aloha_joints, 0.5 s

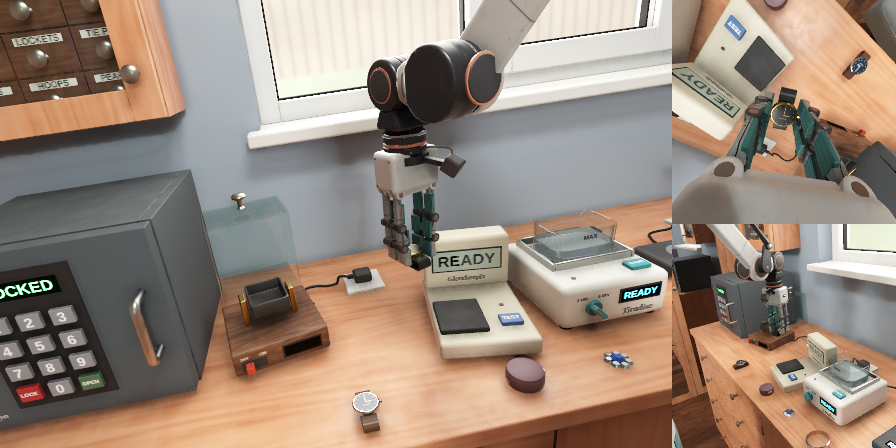R joints -23 41 138 0 90 2, 616 247 186, 0 0 -100, -35 94 0, 36. Torso joints 280. Camera 19 419 480, 93 -9 -37, -14 -98 -13
[-0.398, 0.709, 2.401, 0.001, 1.565, 0.036, 0.30, 0.280]

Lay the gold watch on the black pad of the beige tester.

[-0.325, 0.729, 2.515, -0.002, 1.569, 0.333, 0.21, 0.280]
